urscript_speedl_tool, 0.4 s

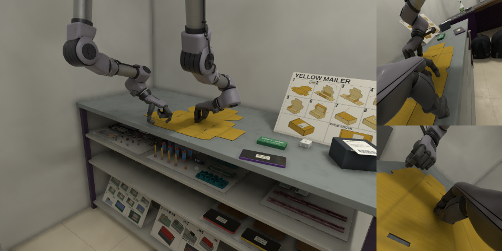R 63 391 1145, -24 93 28, -74 -36 57, 0, tips 14 50 121, 21 53 126, 5 51 125, -11 51 122, -29 52 110. L -116 386 1082, 13 97 -21, -99 14 4, 33, tips 16 -13 111, 24 -79 113, 5 -43 74, -11 -40 66, -27 -38 59. Base. Camera 406, 1 34 94, 100 -3 0

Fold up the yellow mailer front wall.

speedl(in_tool([-0.001, -0.002, 0.004, 0.00, 0.00, 0.00]), a=5) # right
rq_move(255) # right
set_thumb([-0.009, -0.036, 0.024]) # right
set_index([0.001, 0.025, 0.015]) # right
set_middle([0.000, 0.012, 0.008]) # right
set_ring([0.000, 0.000, 0.000]) # right
set_little([0.000, 0.000, 0.000]) # right
speedl(in_tool([-0.013, 0.003, 0.030, 0.00, 0.00, 0.00]), a=5) # left
rq_move(167) # left
set_thumb([0.000, 0.000, 0.000]) # left
set_index([0.000, 0.000, 0.000]) # left
set_middle([0.000, 0.000, 0.000]) # left
set_ring([0.000, 0.000, 0.000]) # left
set_little([0.000, 0.000, 0.000]) # left
set_base([0.000, 0.000, 0.000])
